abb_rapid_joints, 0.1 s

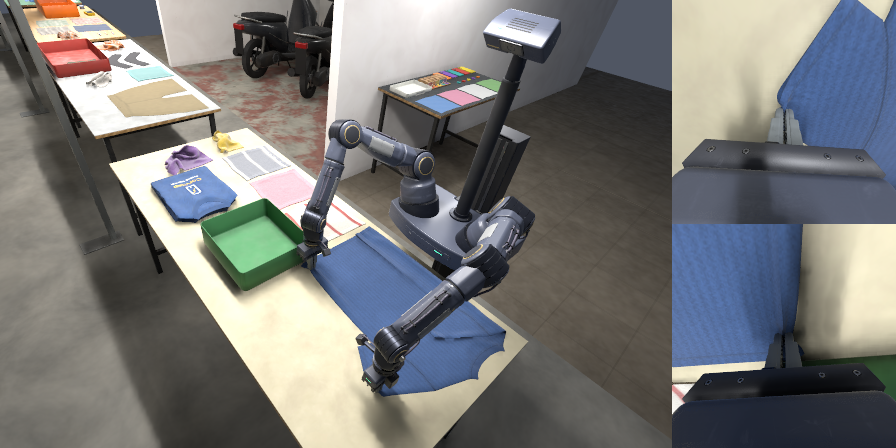R joints 12 58 4 87 -40 38 -67, 522 -244 14, 0 0 -100, 100 0 0, 3. L joints 11 77 11 43 -35 61 -82, 657 248 14, 0 0 -100, -100 0 0, 2. Torso joints 585. Base. Camera 1135 508 1045, -53 -55 -64, -76 64 8
T_ROB_R: MoveAbsJ [11.7,58.2,3.9,86.9,-39.5,38.1,-67.4], vmax, fine, tool0;
T_ROB_R: g_MoveTo 3.4;
T_ROB_L: MoveAbsJ [11.2,76.8,10.7,43.3,-34.7,61.3,-82.0], vmax, fine, tool0;
T_ROB_L: g_MoveTo 2.2;
Set_torso [585.0];
Set_base [0.0,0.0,0.0];

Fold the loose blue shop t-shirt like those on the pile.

T_ROB_R: MoveAbsJ [11.7,58.4,3.9,87.0,-39.6,38.0,-67.4], vmax, fine, tool0;
T_ROB_R: g_MoveTo 0.0;
T_ROB_L: MoveAbsJ [11.2,76.8,10.6,43.4,-34.7,61.3,-82.0], vmax, fine, tool0;
T_ROB_L: g_MoveTo 0.0;
Set_base [-0.1,0.0,0.0];
